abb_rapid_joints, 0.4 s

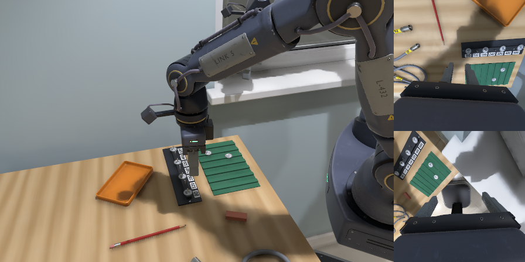R joints -29 24 -4 92 -17 74 32, 438 -84 244, 0 0 -100, 0 -100 0, 110. L joints -2 26 -5 99 -21 56 40, 465 260 131, -1 0 -100, 51 -86 0, 28. Torso joints 542. Camera 206 771 604, 36 -75 -55, -91 -42 -2
T_ROB_R: MoveAbsJ [-29.4,24.4,-3.9,91.7,-17.2,73.7,32.0], vmax, fine, tool0;
T_ROB_R: g_MoveTo 110.0;
T_ROB_L: MoveAbsJ [-1.9,26.1,-5.4,98.8,-21.3,56.4,39.7], vmax, fine, tool0;
T_ROB_L: g_MoveTo 28.3;
Set_torso [541.5];

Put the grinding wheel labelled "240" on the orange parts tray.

T_ROB_R: MoveAbsJ [-29.4,24.3,-3.8,91.8,-17.1,73.7,32.0], vmax, fine, tool0;
T_ROB_L: MoveAbsJ [-3.6,36.9,-7.9,96.9,-20.9,47.2,51.2], vmax, fine, tool0;
